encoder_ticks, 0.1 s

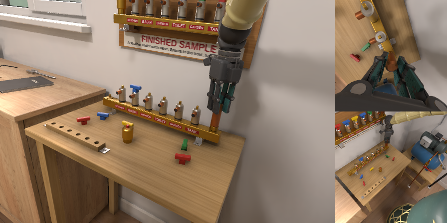R joints 127 14 33 88 136 53 153, 837 -94 905, 3 1 -100, 91 -40 3, 26. Torso joints 560. Camera 283 -379 1131, 68 61 -40, 70 -71 9
3492,2212,2420,3050,3596,2656,3793,26,560

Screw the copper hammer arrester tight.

3493,2213,2421,3051,3596,2657,3790,40,561
